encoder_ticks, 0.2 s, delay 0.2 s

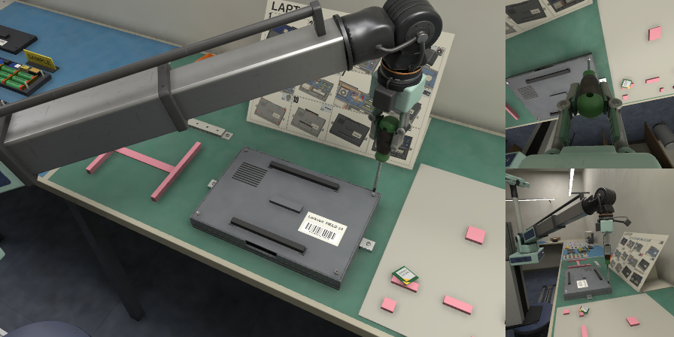R joints 54 102 239 239 0 -102 141, 591 -741 210, 0 0 -100, -25 -97 0, 31. Torso joints 577. Base. Camera -59 -847 820, 58 35 -74, 46 -88 -6
2661,3208,239,239,2050,887,3648,31,577,0,0,2048

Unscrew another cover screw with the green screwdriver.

2661,3199,239,239,2049,896,3371,22,577,0,0,2048
